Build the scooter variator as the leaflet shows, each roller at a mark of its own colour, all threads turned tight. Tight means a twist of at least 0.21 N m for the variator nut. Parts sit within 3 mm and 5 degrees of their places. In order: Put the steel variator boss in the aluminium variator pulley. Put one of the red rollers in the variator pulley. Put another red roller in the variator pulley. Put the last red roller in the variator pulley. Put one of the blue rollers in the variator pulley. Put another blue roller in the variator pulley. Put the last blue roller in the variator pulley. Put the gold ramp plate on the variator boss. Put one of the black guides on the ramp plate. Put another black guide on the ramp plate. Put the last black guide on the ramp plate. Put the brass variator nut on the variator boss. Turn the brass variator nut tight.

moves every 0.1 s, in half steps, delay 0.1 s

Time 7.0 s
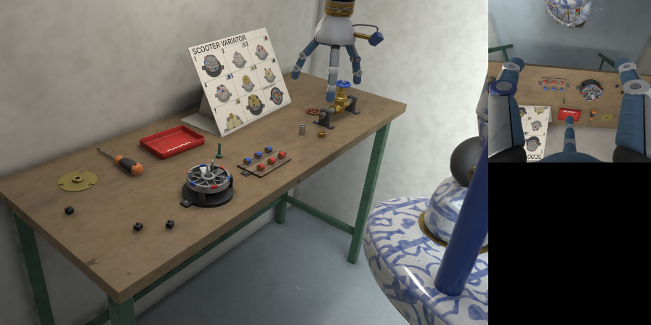C530 R551584489500600500409501458142t500418647i571541647m429541647e621523448

hold
R511502506500502500500t500506500i495497500m505497500
R528506514500504500500t500512500i490494500m510494500
R557512528500506500500t500511500i490494500m510494500
R583518541500510500500t500509499i491495499m509495499
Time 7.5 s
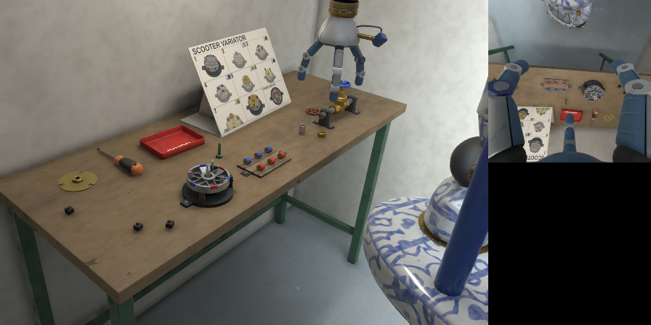C530 R557585492500600500408500461126t500429647i562535647m438535647e624522447

R604522550500514500500t500506500i491495500m509495500
R614524556500514500500t500505500i490495500m510495500
R616524556500514498500t500506500i490494500m510494500
R616524556502514498500t500507500i490494500m510494500
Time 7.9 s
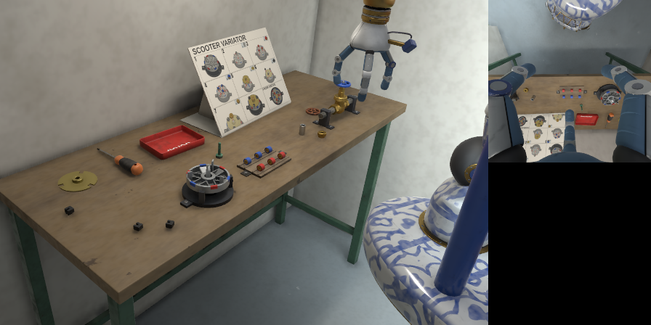C530 R580590503500600499405499470104t500437647i550529647m450529647e633523443

R617524558502516498500t500508500i490494500m510494500
R617524558500516498500t500508500i490494500m510494500
R617526558500514498500t500508500i490494500m510494500
R617526558502514498500t500508500i490494500m510494500
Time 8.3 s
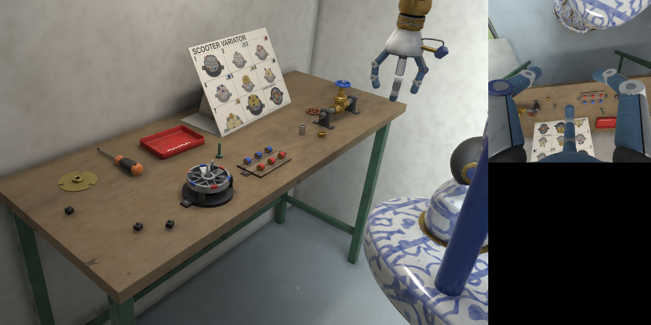C530 R604595515499600499402499480079t500446647i539522647m461522647e636523441

R616524556502514498500t500508500i489494500m511494500
R608522555501514496500t500511500i489494500m511494500
R589518544501512496500t500512500i494496500m506496500
R562514533502508498500t500512500i495497500m505497500
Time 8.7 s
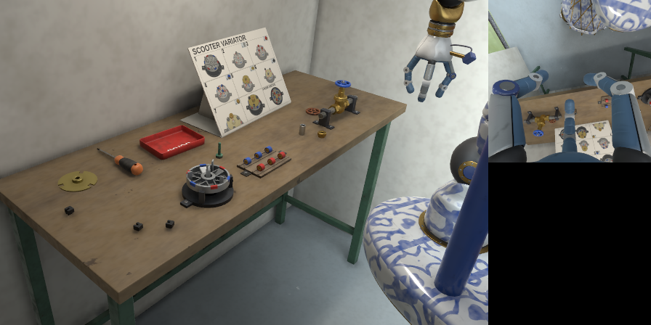C530 R626600525499600499401499489052t500459647i527516647m473516647e632523446

R536508519502504498500t500512500i497498500m503498500
R515502508t500503499i495497498m505497498
R502500502t500512496i483490493m517490493
Rt500505500i499500500m501500500
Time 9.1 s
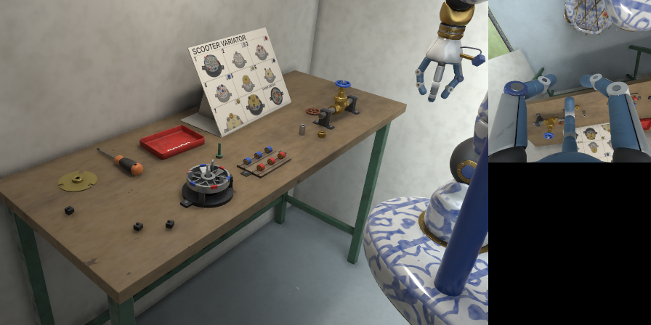C530 R631601528500600500400500491034t500470646i520511645m480511645e630523448

Rt500509498i492496497m508496497
Rt500516495i485492492m515492492
R500500500t500498501i506503502m494503502
R500508500e504508499
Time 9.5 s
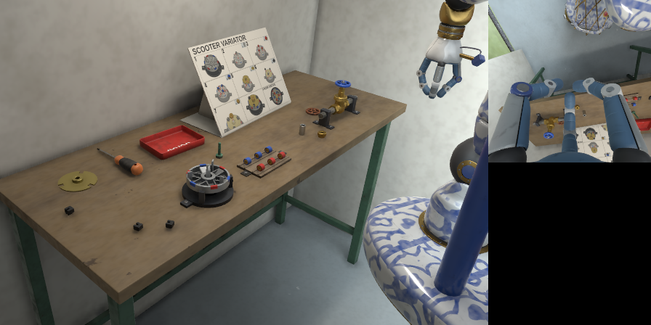C530 R630601528500600500400500491009t500483643i509506641m491506641e630523448

R500522500e504522499
R500536500e502536500
R500548500e500542502
R500552500e498544502
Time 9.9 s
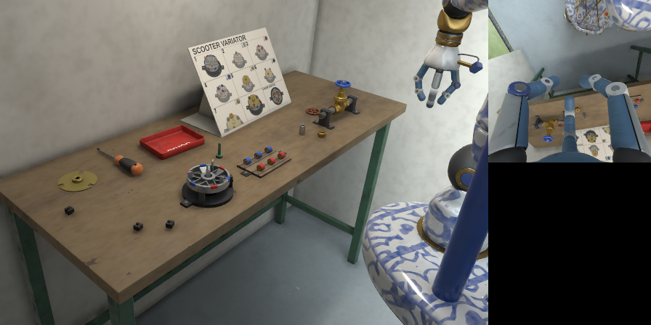C530 R630608528500600500400500491036t500473646i523513646m477513646e631529448

R500550500e498544500
R500544500e500544500
R500540500e502544498
R500542500e500544500
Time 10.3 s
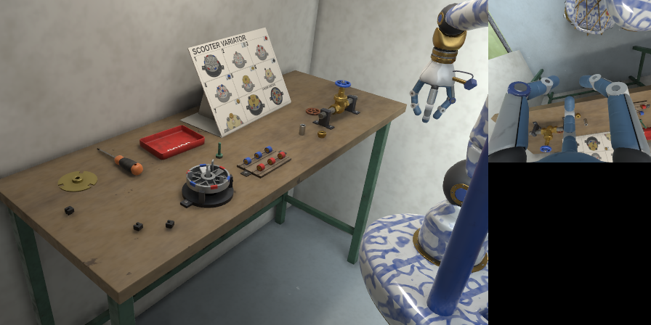C530 R630618528500600500400500491037t500473646i523513646m477513646e630538449

R500544500e500544500
R500544500e500544500
R500542500e500544500
R502540500e500544500
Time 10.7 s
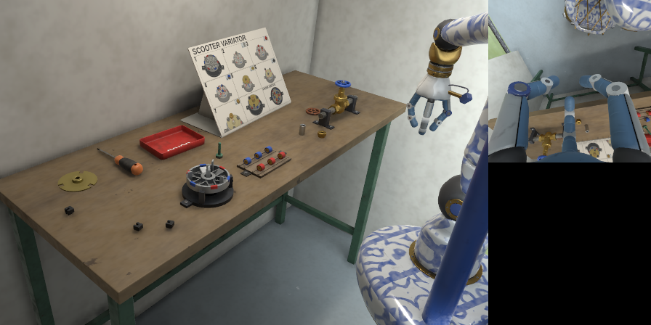C530 R630628528500600500400500491037t500473646i523513646m477513646e630547448

R500534500e502544498
R500522500e502534498
R500508500
hold
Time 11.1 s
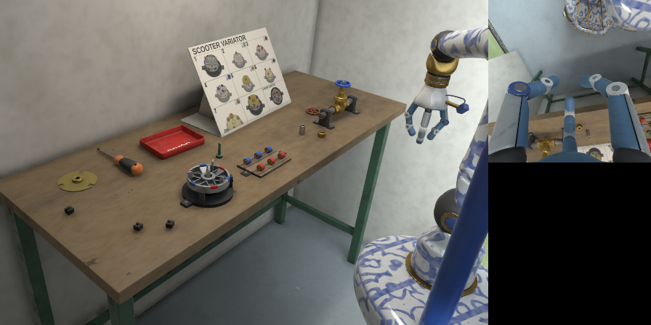C530 R631632528500600500400500491037t500473646i523513646m477513646e631554448

hold
hold
hold
B503503503
B509511510
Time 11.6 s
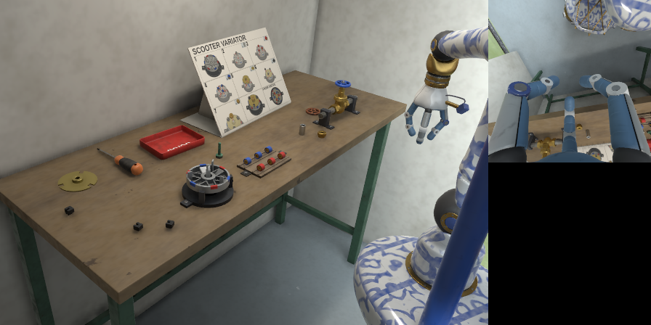C530 R630632528500600500400500491037t500473646i523513646m477513646e630554448

B516520520
B523529528
B529537536
B535544542
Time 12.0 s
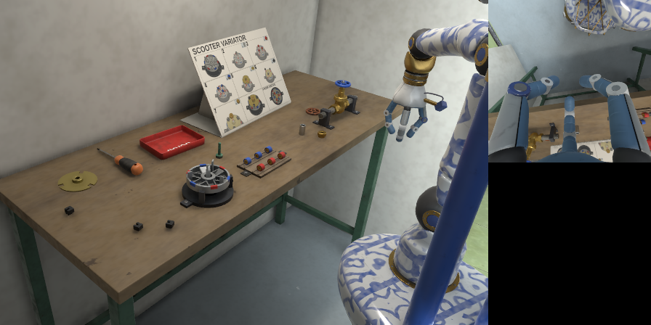C530 R609632531500600500401500484037t500473646i523513646m477513646e615554451

B538549546
B540553549
B541554551
B542554552
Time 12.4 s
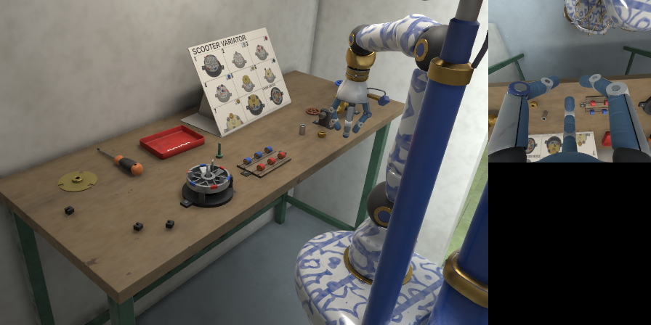C530 R568632532500600500405500470037t500473646i523513646m477513646e586554454

B540552550
B537549546
B533543541
B529536535
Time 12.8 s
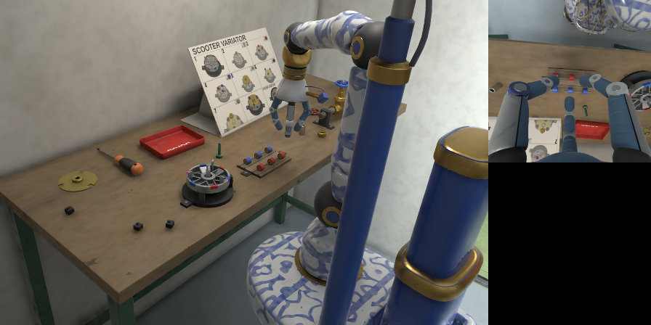C530 R530632527500600500410500457037t500473646i523513646m477513646e558554453

B523528527
B516520519
B508510510
hold
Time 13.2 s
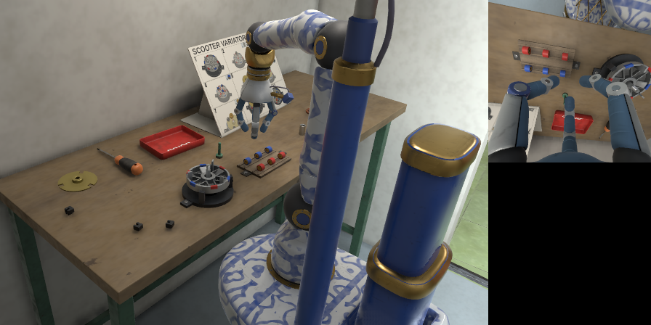C530 R513632524500600500412500452037t500473646i523513646m477513646e545554451

hold
hold
hold
R512500518
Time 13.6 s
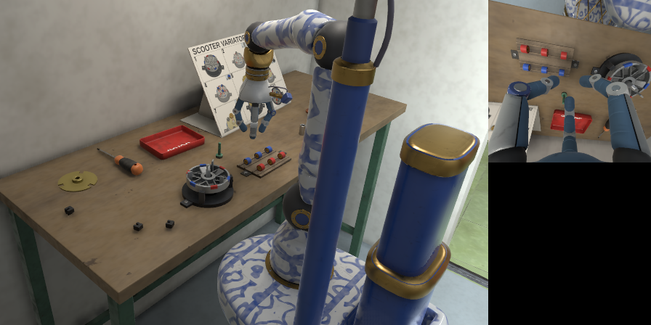C530 R513632524500600500412500452037t500473646i523513646m477513646e546554451

R525502538500502500500
R544504564500504500500
R559506587500504500500
R569508602500506500500
